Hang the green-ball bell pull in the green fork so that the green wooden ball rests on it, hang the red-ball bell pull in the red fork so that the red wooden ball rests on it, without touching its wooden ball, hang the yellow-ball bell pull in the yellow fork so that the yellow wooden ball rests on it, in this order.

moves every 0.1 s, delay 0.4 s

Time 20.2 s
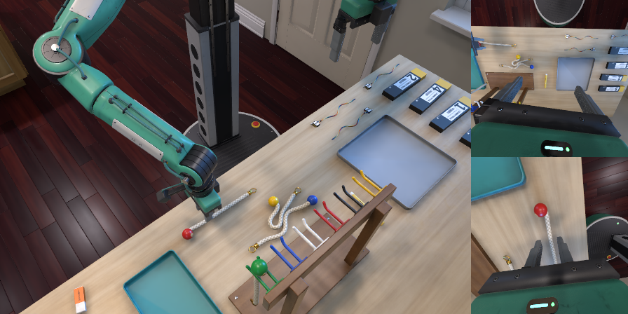C553 R482718367500600500443500582032e409626414 L569625416500600500587500550110e628574488

R500507502499500500500
hold
hold
R500499501500500500468
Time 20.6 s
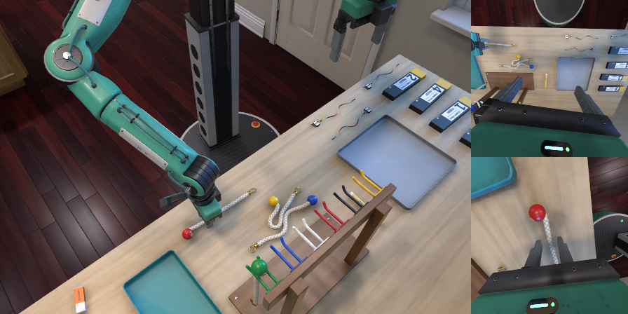C553 R482728367500600501447499585032e413630414 L569625416500600500587500550110e628574488

hold
hold
hold
hold
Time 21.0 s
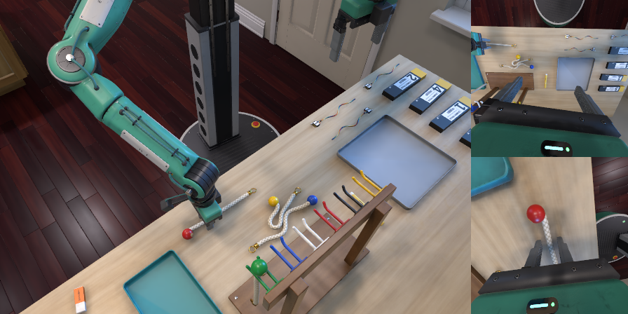C553 R482730367500600500447500585032e413631414 L569625416500600500587500550110e628574488

hold
R501483501
R502466501500498500500
R502457501500491500500
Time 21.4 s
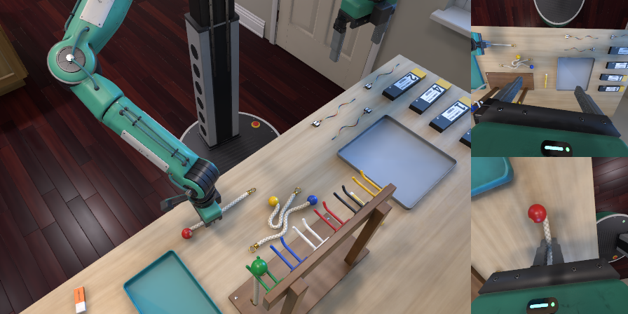C553 R482730367500600500447500585010e413631414 L569625416500600500587500550110e628574488

R504455501500484500500
R505453500500481500500
R505453499501481500500
R505454500501481500500e498480494
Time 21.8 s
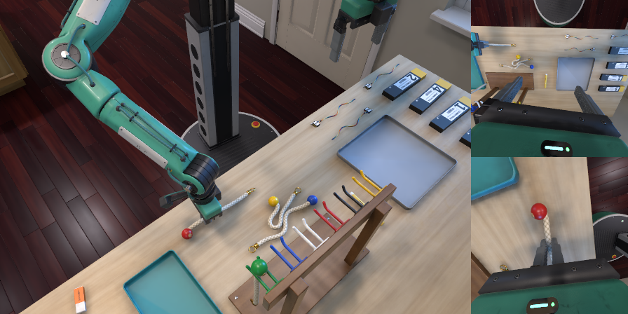C553 R482723367500600500446500584010e411628414 L569625416500600500587500550110e628574488

R504454500500481500500
R505454500500481500500
R505453500500481500500
R505453500500481500500
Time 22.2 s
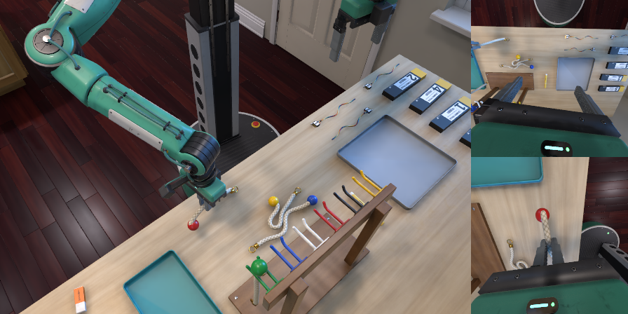C553 R484703367500600500426500567010e407620413 L569625416500600500587500550110e628574488

R506454500500482501500
R510454499500481501500
R514456497501481500500
R519459496501481500500e519486489
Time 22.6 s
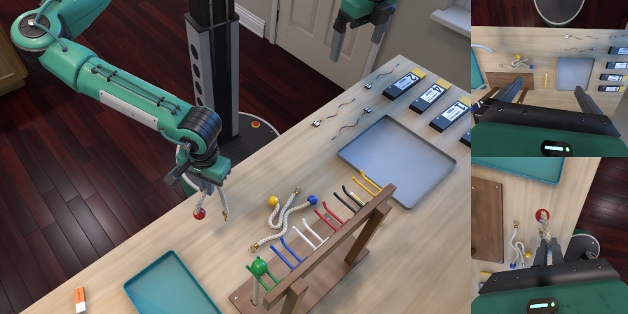C553 R486684366501600500410501543010e405611411 L569625416500600500587500550110e628574488

R525462494500481500500
R531467493499481500500
R536474492500481500500
R540481490500481500500
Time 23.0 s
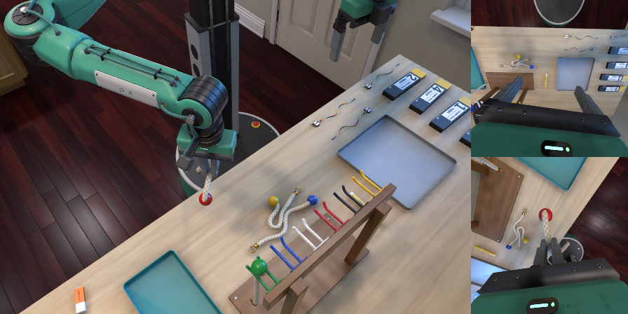C553 R488667365500600500402500519010e406606409 L569625416500600500587500550110e628574488

R542487489499481500500
R544492489499481500500
R544495490499481500500
R544496490499481500500
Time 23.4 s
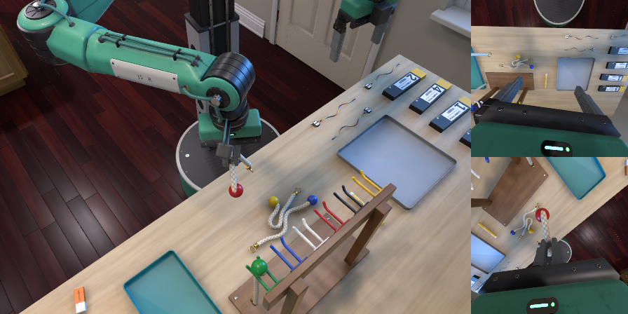C553 R500652362500600500401500490010e418601403 L569625416500600500587500550110e628574488

R542496490499482499500e548495497
R536496491499485499500e543494499
R527497494499488500500
R515498497499493500500
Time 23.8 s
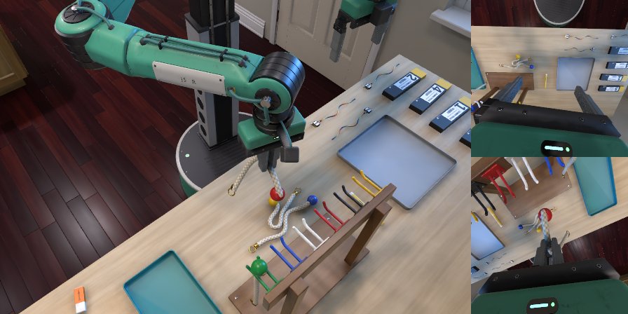C553 R520647355500600501409500458010e438600399 L569625416500600500587500550110e628574488

hold
hold
hold
hold
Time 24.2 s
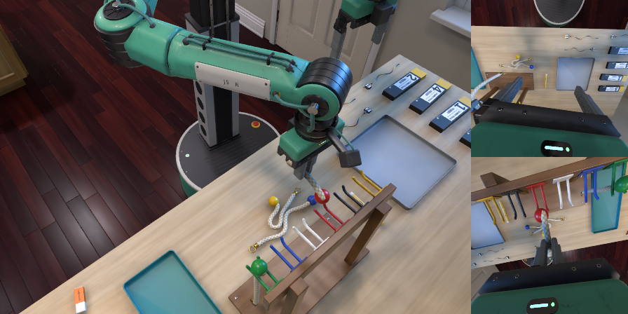C553 R535646351500600500420500440010e455598397 L569625416500600500587500550110e628574488

hold
hold
hold
hold
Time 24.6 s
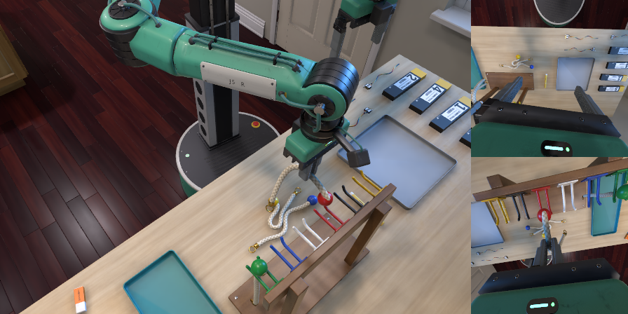C553 R537646350500600500423500437010e456598397 L569625416500600500587500550110e628574488

hold
R500499502
hold
hold
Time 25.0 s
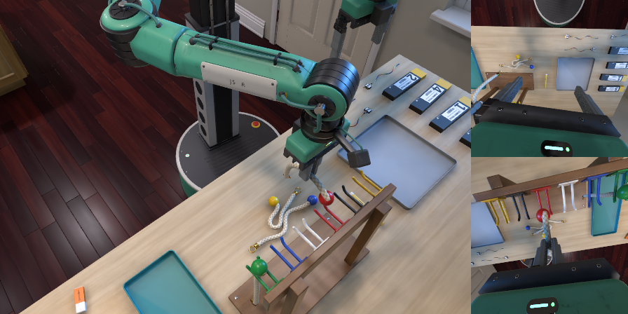C553 R537646350500600500422500437010e456598397 L569625416500600500587500550110e628574488

hold
hold
hold
hold
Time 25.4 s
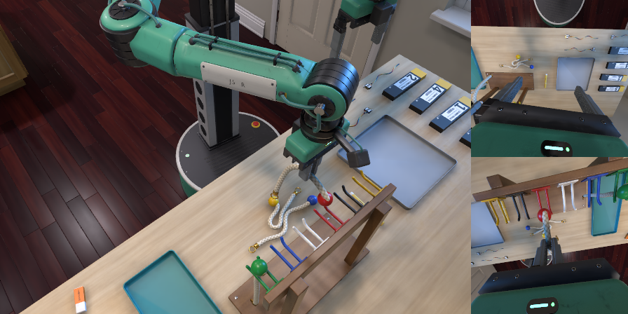C553 R537646350500600500422500437010e456598397 L569625416500600500587500550110e628574488

hold
hold
hold
hold
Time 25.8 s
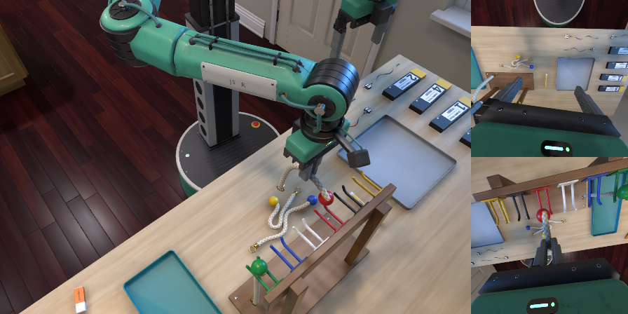C553 R537646350500600500422500437010e456598397 L569625416500600500587500550110e628574488

hold
hold
hold
hold
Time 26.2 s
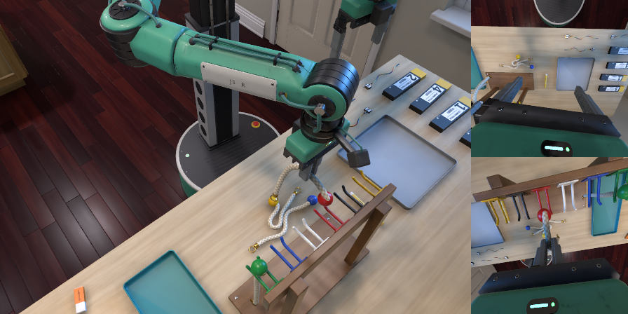C553 R537646350500600500422500437010e456598397 L569625416500600500587500550110e628574488

hold
hold
hold
hold
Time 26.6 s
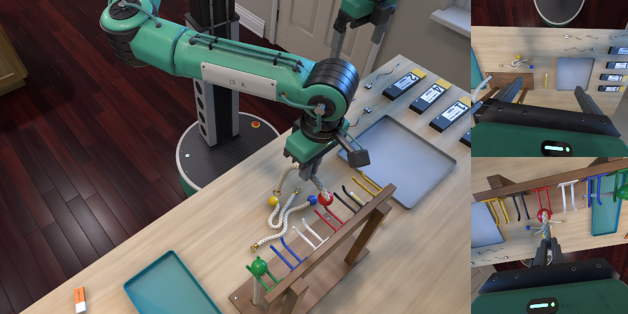C553 R537646350500600500422500437010e456598397 L569625416500600500587500550110e628574488

hold
hold
hold
R504503493
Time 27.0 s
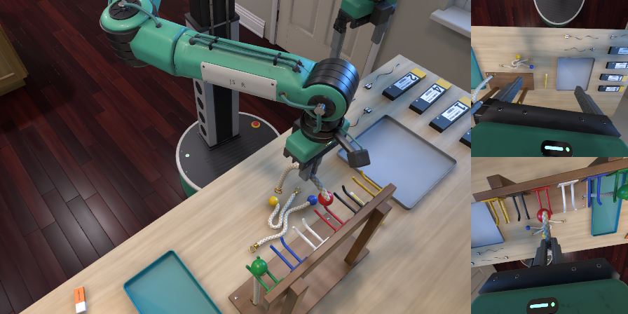C553 R537646350500600500422500437010e456598397 L569625416500600500587500550110e628574488

R508509486
R509513486499501499500
R507514491496501497500
R503517498492500494500
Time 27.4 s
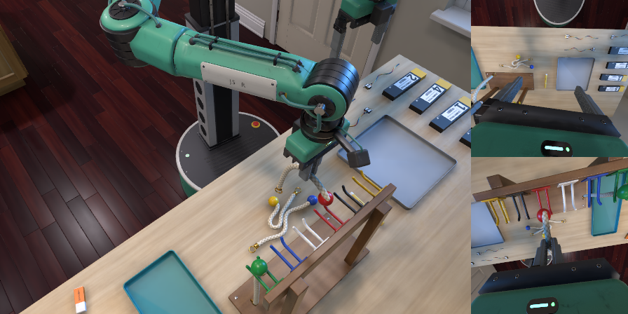C553 R537646349500600500422500437010e456598397 L569625416500600500587500550110e628574488

R500519503488499491500
R498520505487499488500
R498520506486500487500
R500519504486500488500e471514503
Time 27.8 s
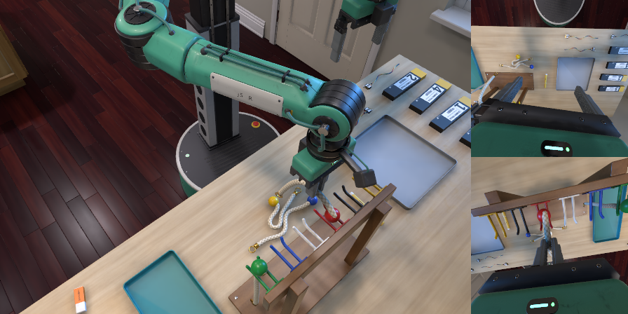C553 R541652343503600496422500438010e461600398 L569625416500600500587500550110e628574488

R503517502486499488500
R505514499486499488500
R504513498486500488500
R504512497486500487500
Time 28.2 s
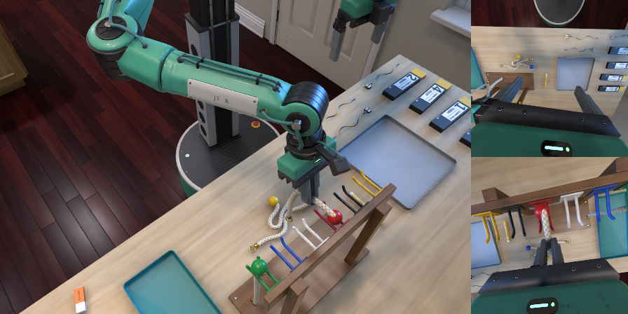C553 R540662345519595476422500437010e447607399 L568625416500600500587500550110e628574488

R505512496486499487500
R507511494486499488500
R509510492486500488500
R509509492486500488500
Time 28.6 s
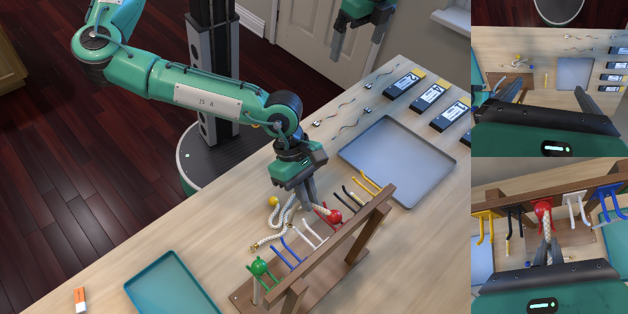C553 R542668344533585459422499437010e437613401 L569625416500600500587500550110e628574488

R508508493487500489500
R505504497492500493500
hold
R500498502499500500500
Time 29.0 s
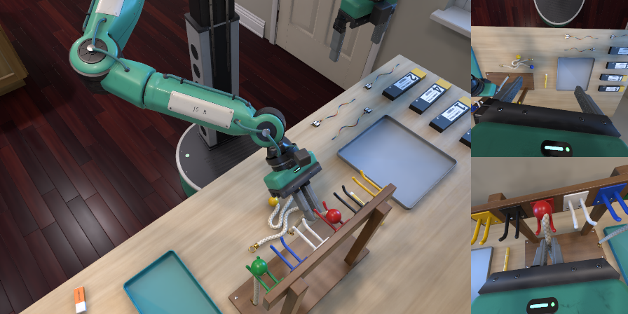C553 R545673340547568443422500437010e432621404 L569625416500600500587500550110e628574488

R500499502
hold
hold
hold
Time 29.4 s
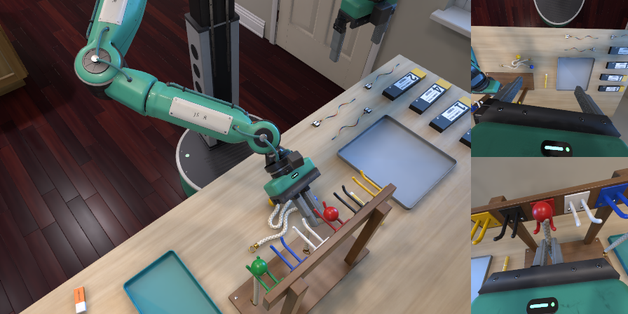C553 R547675338553555435422501437010e431628407 L569625416500600500587500550110e628574488

hold
hold
hold
hold
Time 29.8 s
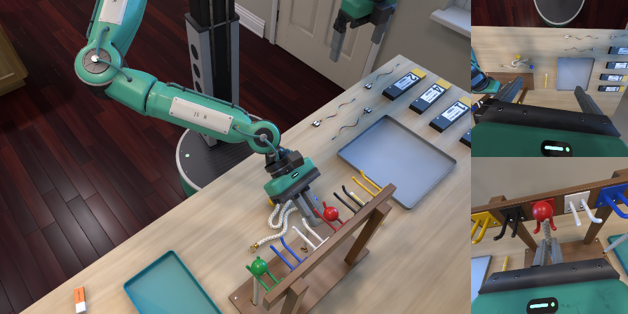C553 R547675338553554435422500437010e431629407 L569625416500600500587500550110e628574488

hold
hold
hold
R501499502500500500522
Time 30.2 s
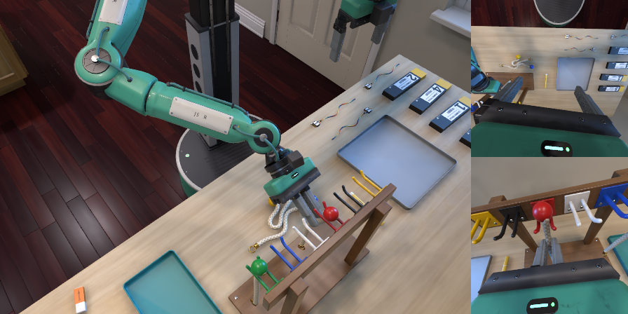C553 R547675338553555435422500437010e431629407 L569625416500600500587500550110e628574488

hold
R500498501
hold
R498499504
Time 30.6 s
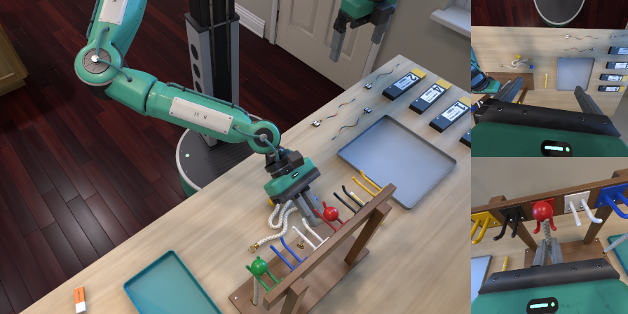C553 R547675338553555435422500437010e431629407 L569625416500600500587500550110e628574488

R491499513
R484498521
R477498527
R477498529
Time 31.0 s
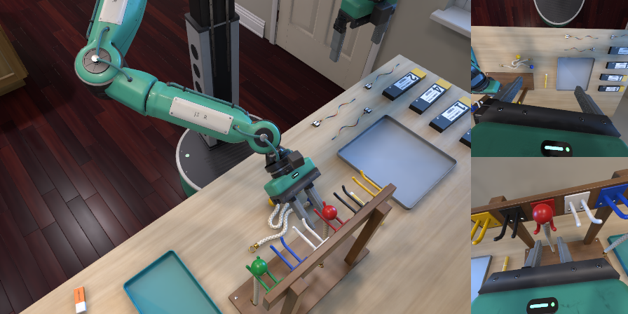C553 R547675338553555435422500437032e431628407 L569625416500600500587500550110e628574488

R481499523
R488500515
R496500508
hold
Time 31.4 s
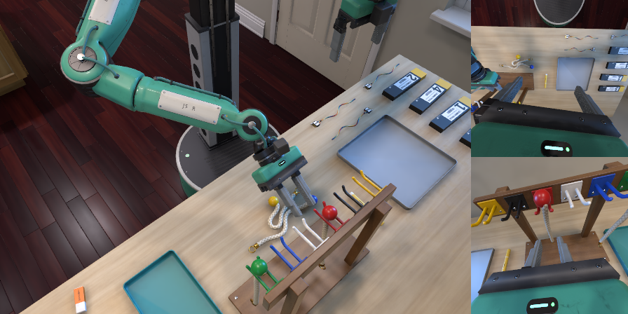C553 R539675347553555435422500437032e423629409 L569625416500600500587500550110e628574488

hold
hold
hold
hold
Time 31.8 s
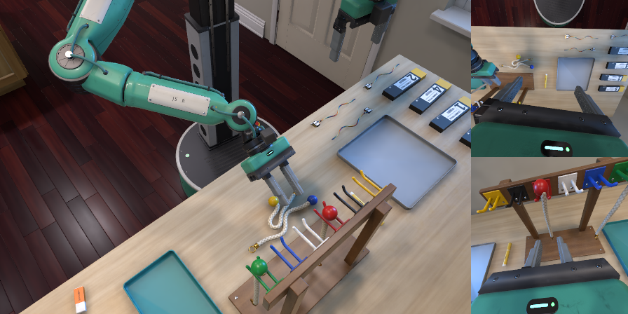C553 R535675352553554435422500437032e416629412 L569625416500600500587500550110e628574488

hold
hold
hold
hold
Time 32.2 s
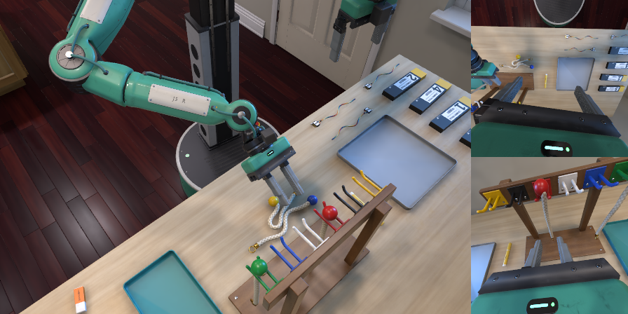C553 R535675352553555435422500437032e416629412 L569625416500600500587500550110e628574488

hold
hold
hold
hold
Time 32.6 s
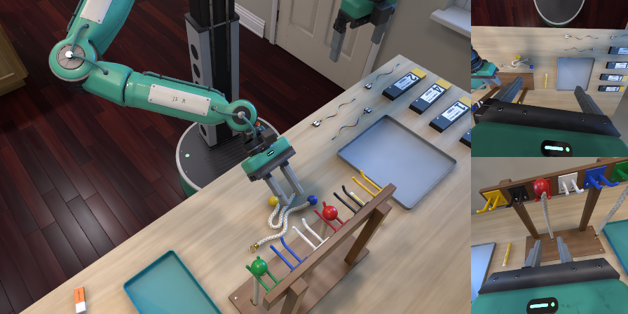C553 R535675352553555435422500437032e416629412 L569625416500600500587500550110e628574488

R498508509505499504514
R497518516510498509500
R497522519512498511500
R498523520512499511500
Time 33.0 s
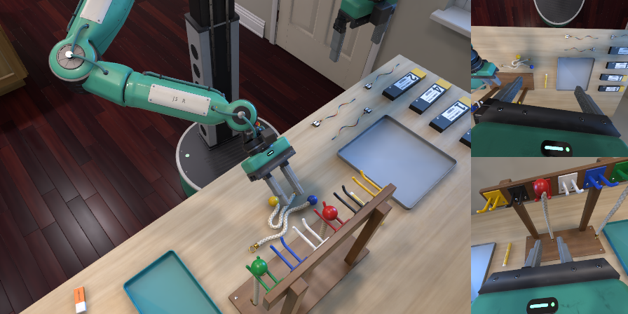C553 R535675352553555435422500437032e416629412 L569625416500600500587500550110e628574488

R497523520512499512500
R497523520513498512500
R496523520513498512500
R496524520513499512500
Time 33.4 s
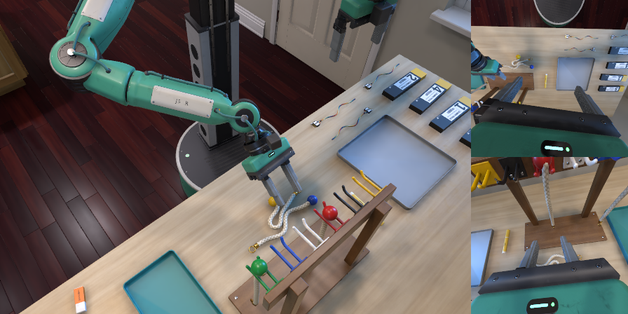C553 R534683358547569445424500435046e418626410 L569625416500600500587500550110e628574488

R497523519512499512500
R496523518512498512500
R496523518512498512500
R496524518512498512500
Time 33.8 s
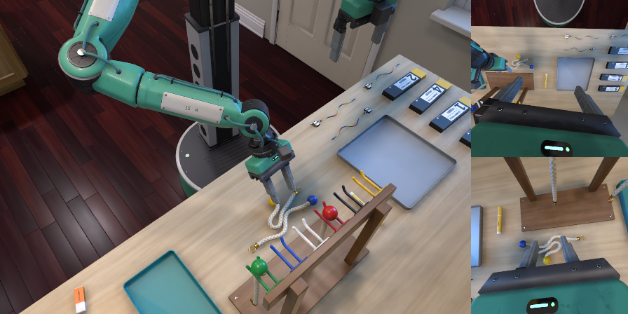C553 R533694367535586461425500433046e424625408 L569625416500600500587500550110e628574488

R496524517512498512500
R496523515512499512500
R496521513511499511500
R497518511509499510500
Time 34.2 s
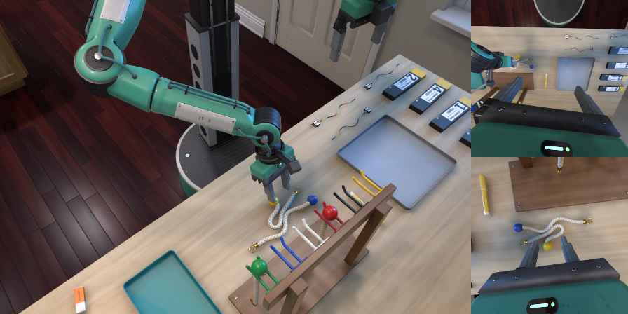C553 R531704373522595477427500432046e431626406 L569625416500600500587500550110e628574488

R498510507505499506500
hold
hold
hold
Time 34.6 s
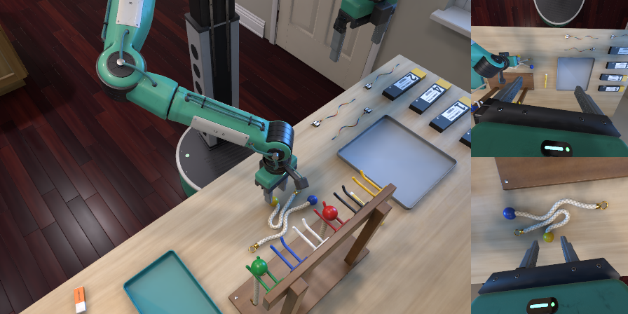C553 R530715380504600497429501430046e441630406 L569625416500600500587500550110e628574488

R499508503500503500500
R499518504500506500500
R499521504499505500500
R499517502499503500500
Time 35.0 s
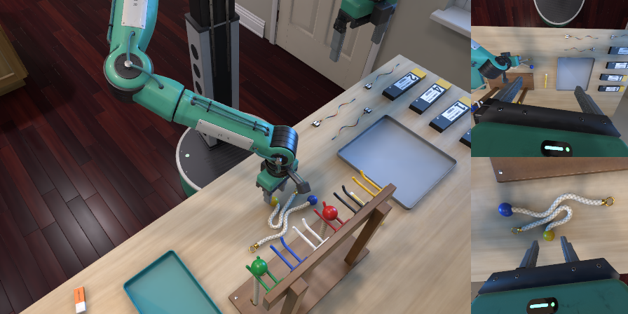C553 R530717381500600500429500429046e444631406 L569625416500600500587500550110e628574488

R500515502
R500512502
R500507502
hold
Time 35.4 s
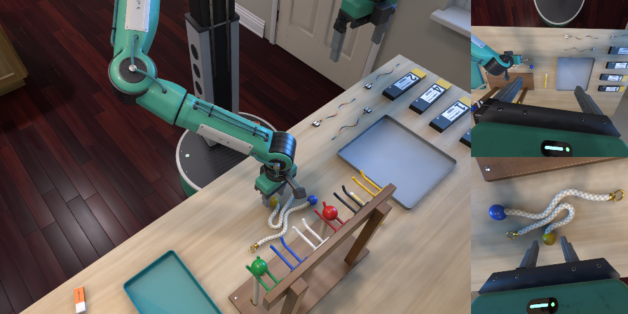C553 R529724382500600500425500434046e446634407 L569625416500600500587500550110e628574488

hold
R500498501500500500460
R500498501500500500460
R500499501500500500460
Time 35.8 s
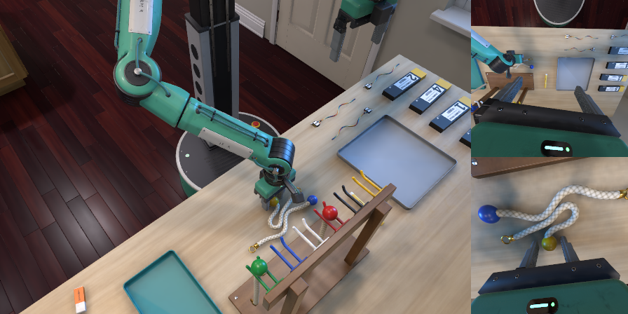C553 R529729382500600500425500434046e447637409 L569625416500600500587500550110e628574488

R500499501500500500490
R500499501500500500490
R500499501500500500490
hold
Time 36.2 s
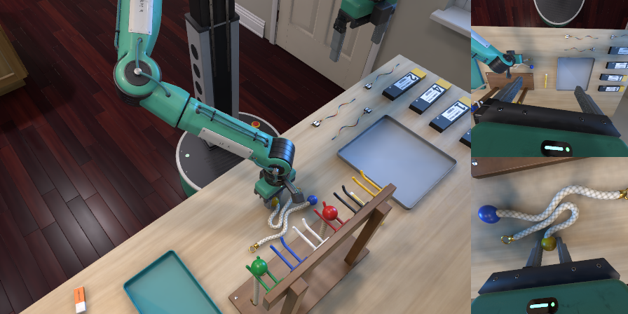C553 R529729382500600500425500434028e447637409 L569625416500600500587500550110e628574488

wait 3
R500485501
R501470501e496484492
R501457500
R502451501
R503449500500501500500
R504449499
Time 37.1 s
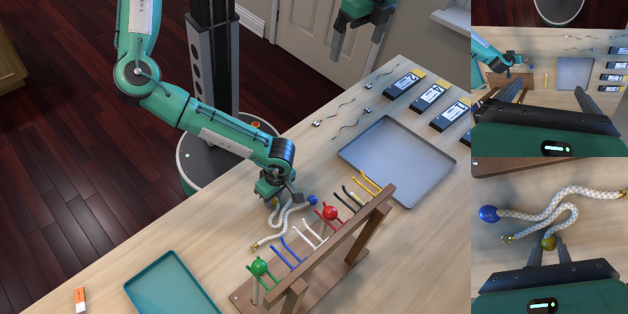C553 R529727382500600500425500434028e446636408 L569625416500600500587500550110e628574488

R504449500
R504449500501501501500
R506450499
R509450498e508477493
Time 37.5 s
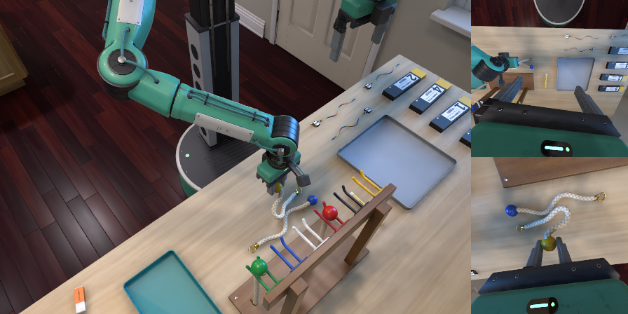C553 R530707381501600500424500435028e442626404 L569625416500600500587500550110e628574488

R514452496500501500500
R521454493
R529461490
R536467487
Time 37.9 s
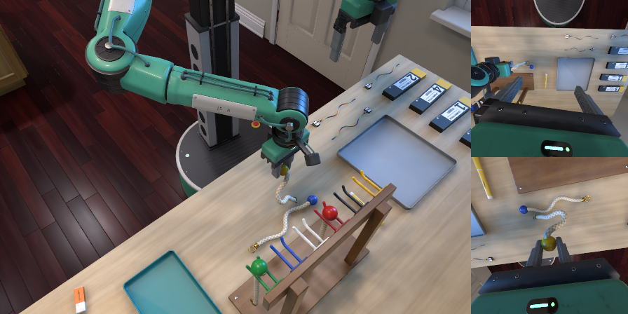C553 R532685381500600500424500435028e441618402 L569625416500600500587500550110e628574488

R540476486499501500500
R541483486
R533489489
R523494492
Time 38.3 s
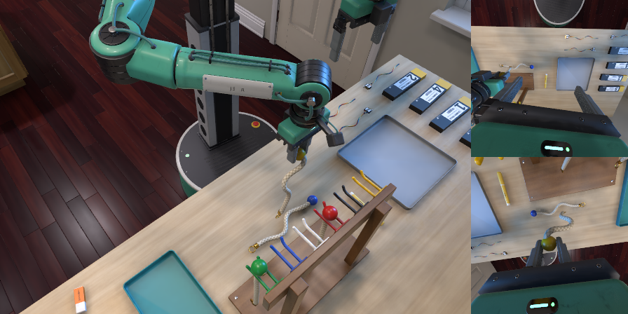C553 R540666377500600501423500436028e449609399 L569625416500600500587500550110e628574488

R511497496
hold
R499499501
hold
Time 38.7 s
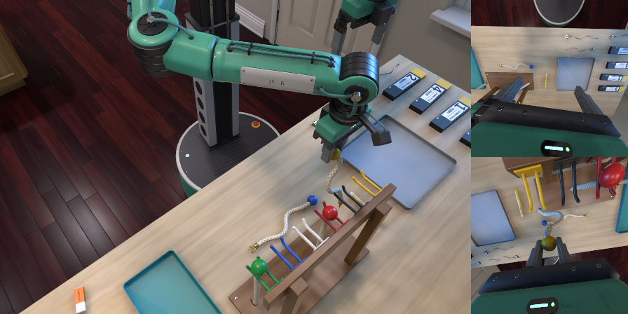C553 R557659371500600501423500437028e467605399 L569625416500600500587500550110e628574488

hold
hold
hold
hold
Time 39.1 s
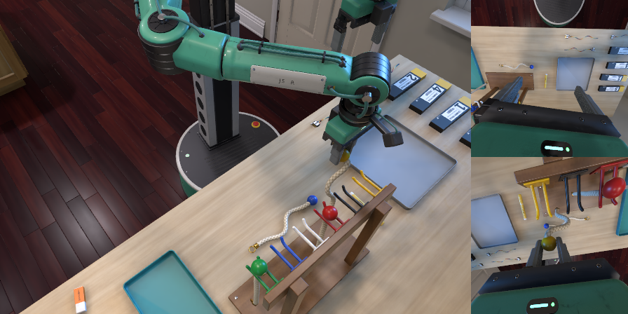C553 R559658369500600500423500437028e470605400 L569625416500600500587500550110e628574488

hold
hold
hold
hold
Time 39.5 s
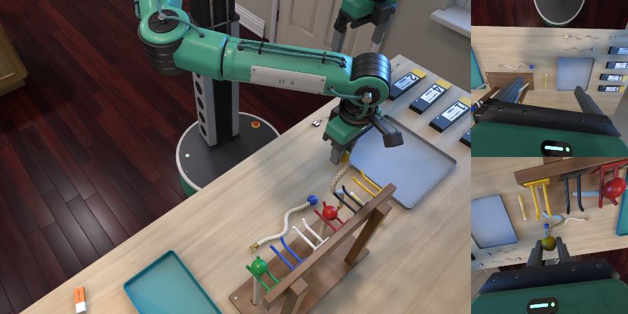C553 R560658369500600500423500437028e470605400 L569625416500600500587500550110e628574488

hold
hold
hold
hold
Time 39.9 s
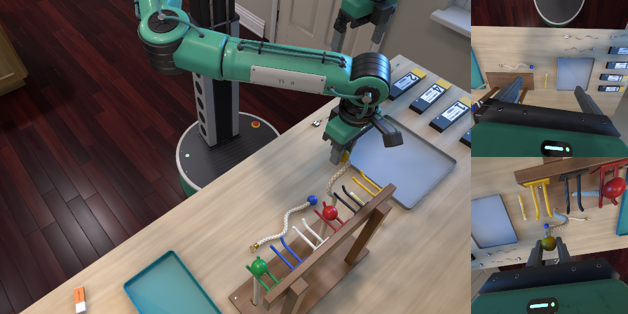C553 R559658369500600500423500437028e470605400 L569625416500600500587500550110e628574488

hold
hold
hold
hold
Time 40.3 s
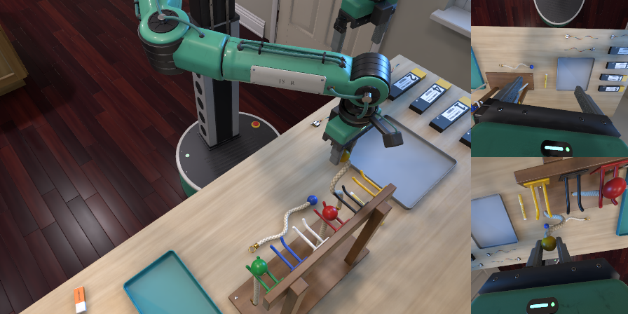C553 R559658369500600500423500437028e470605400 L569625416500600500587500550110e628574488

hold
hold
hold
hold
